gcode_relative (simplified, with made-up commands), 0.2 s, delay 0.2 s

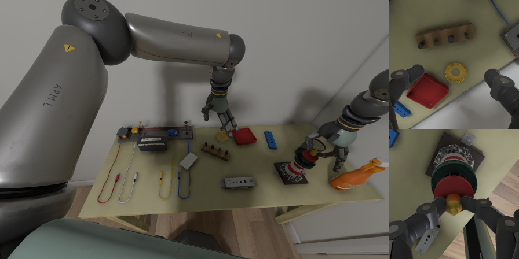R 517 -418 199, 0 0 -100, -69 -72 0, 13, tips 0 -17 144, 23 81 144, 0 14 146, -23 80 144. L 572 -1 239, 1 0 -100, 55 83 0, 70, tips 0 45 145, 23 -101 131, 0 -43 147, -23 -101 130. Base. Head 10 46. Camera 135 11 641, 68 12 -72, 17 -98 0

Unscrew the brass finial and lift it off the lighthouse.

T1 G91 G1 X-0.4 Y0.1 Z0.6 A0.0 B0.2 C23.2 S0.3
T2 G91 G1 X0.0 Y0.0 Z0.0 A0.0 B0.0 C0.0 S69.8
